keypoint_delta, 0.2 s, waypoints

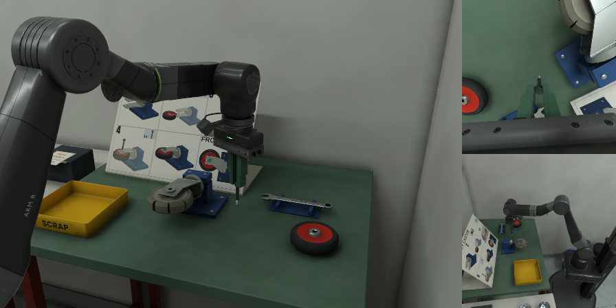R 15 415 859, 0 100 0, -69 0 72, 12. Base. Camera 518, 0 38 92, 100 0 0

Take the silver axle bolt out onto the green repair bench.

R500537500492499509508499492 B499499500
